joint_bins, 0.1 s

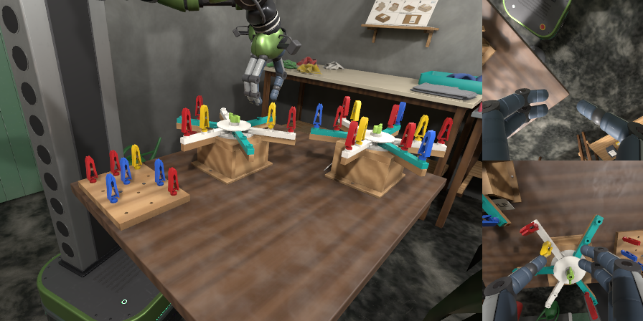R joints -29 12 78 29 -62 129, 504 68 197, 1 -2 -100, -30 -95 1, 49, tips 0 -33 145, 12 35 146, -12 31 146. L joints 32 -13 107 -40 -91 -95, 303 440 206, 0 0 -100, -47 88 0, 37, tips 0 28 130, 12 -27 131, -12 -26 131. Torso joints 833. Base. Camera 770 -590 354, -40 82 -42, 89 46 5

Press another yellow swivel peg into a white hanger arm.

128 128 128 128 128 128 102 128 128 128 128 128 128 128 128 128 128 128 128 128 128 128 76 128 128 128 128 128 128 128 128 128 128 128 128 128
